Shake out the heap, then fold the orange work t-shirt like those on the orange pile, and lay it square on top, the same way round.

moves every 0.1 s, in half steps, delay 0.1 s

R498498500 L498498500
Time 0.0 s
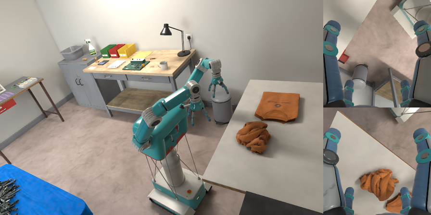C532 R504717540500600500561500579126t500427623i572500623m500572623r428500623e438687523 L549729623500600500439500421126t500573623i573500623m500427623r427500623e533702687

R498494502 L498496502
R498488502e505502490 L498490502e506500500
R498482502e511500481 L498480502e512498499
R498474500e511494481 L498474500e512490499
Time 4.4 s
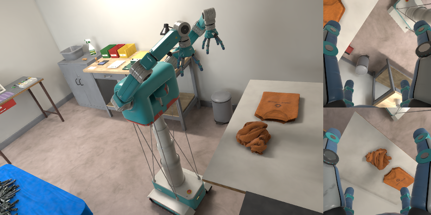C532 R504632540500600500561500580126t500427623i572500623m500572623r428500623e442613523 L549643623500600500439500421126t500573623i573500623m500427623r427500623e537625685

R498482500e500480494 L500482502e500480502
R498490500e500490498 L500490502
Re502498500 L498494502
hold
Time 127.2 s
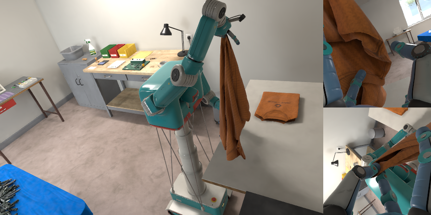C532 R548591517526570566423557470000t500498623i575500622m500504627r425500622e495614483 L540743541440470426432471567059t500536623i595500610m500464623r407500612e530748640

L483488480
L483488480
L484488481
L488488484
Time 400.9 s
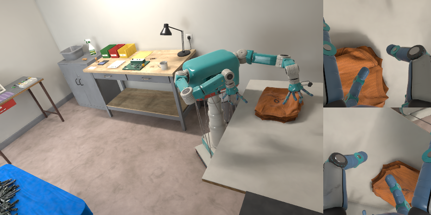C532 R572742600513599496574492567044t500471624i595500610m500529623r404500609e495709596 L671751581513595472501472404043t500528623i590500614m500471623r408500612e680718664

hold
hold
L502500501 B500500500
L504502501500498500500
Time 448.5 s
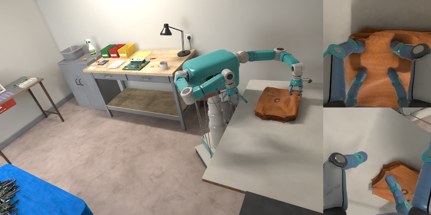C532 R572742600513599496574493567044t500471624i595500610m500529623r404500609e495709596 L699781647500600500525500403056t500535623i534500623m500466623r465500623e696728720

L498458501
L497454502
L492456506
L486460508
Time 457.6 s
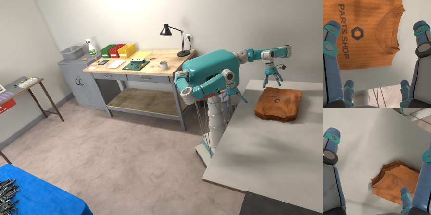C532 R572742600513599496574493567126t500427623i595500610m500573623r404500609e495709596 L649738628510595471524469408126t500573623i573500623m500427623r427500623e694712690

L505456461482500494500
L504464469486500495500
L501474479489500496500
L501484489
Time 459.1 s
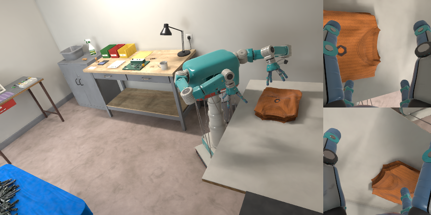C532 R572742600513599496574492567126t500428623i595500610m500573623r404500609e495709596 L650727616516588455521453414126t500573623i573500623m500427623r427500623e691709685

done
